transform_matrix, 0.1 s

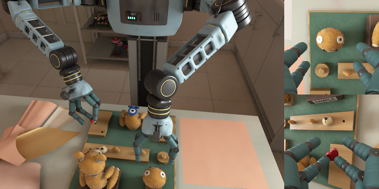R 499 -146 115, 37 38 -84, 7 -92 -39, 34, tips 18 -25 131, 19 25 131, -19 12 129, -19 -11 129. L 634 91 125, 35 0 -94, 0 -100 0, 77, tips 19 47 131, 19 -47 131, -19 -47 131, -19 47 131. Base. Camera 991 93 676, -75 -8 -66, -11 99 0
right matrix: 0.925 0.066 0.373 0.499 -0.089 -0.919 0.384 -0.146 0.368 -0.388 -0.845 0.115; gripper: 0.034; thumb: 0.018 -0.025 0.131; index: 0.019 0.025 0.131; middle: -0.019 0.012 0.129; ring: -0.019 -0.011 0.129
left matrix: 0.937 -0.005 0.350 0.634 -0.004 -1.000 -0.004 0.091 0.350 0.003 -0.937 0.125; gripper: 0.077; thumb: 0.019 0.047 0.131; index: 0.019 -0.047 0.131; middle: -0.019 -0.047 0.131; ring: -0.019 0.047 0.131
base: 0.000 0.000 0.000

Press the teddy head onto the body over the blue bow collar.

right matrix: 0.854 0.406 0.325 0.465 0.143 -0.785 0.603 -0.147 0.500 -0.468 -0.729 0.126; thumb: 0.018 -0.025 0.132; middle: -0.019 -0.001 0.123; ring: -0.019 0.002 0.123
left matrix: 0.928 -0.002 0.373 0.642 0.000 -1.000 -0.004 0.095 0.373 0.004 -0.928 0.113; gripper: 0.078
